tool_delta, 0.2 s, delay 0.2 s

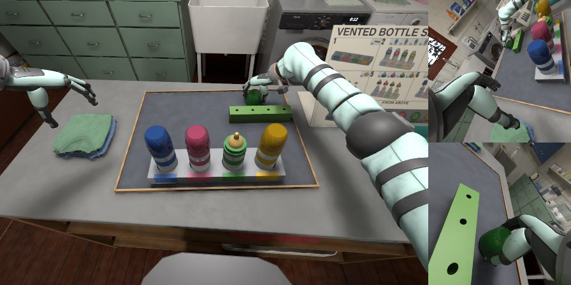R 143 454 526, 0 100 0, -83 0 56, 49, tips 13 9 104, 18 71 105, 3 71 105. L -303 276 285, 0 100 0, -63 0 -78, 74, tips 13 4 105, 17 -82 105, 4 -82 105. Base. Head 3 45. Camera 491, -1 81 59, 100 1 0

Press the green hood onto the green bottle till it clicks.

R518496454500500500485t501515498i500489499m500495499 L500500500500500500501t500500500i500500500m500499500 B500500500
